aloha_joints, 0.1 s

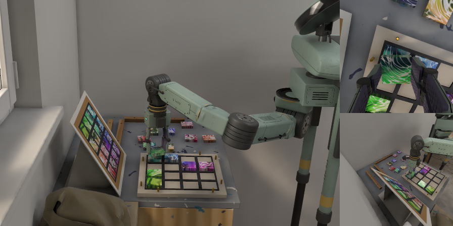R joints -54 101 79 102 77 98 21, 714 16 70, 0 0 -100, -94 -33 0, 49. Torso joints 543. Base. Camera 707 1609 847, -2 -93 -37, -100 1 3
[-0.950, 1.757, 1.374, 1.788, 1.343, 1.715, 0.358, 0.41, 0.543, 0.000, 0.000, 0.000]

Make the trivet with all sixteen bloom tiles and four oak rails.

[-1.019, 1.747, 1.380, 1.757, 1.357, 1.720, 0.710, 0.33, 0.543, 0.000, 0.000, 0.000]
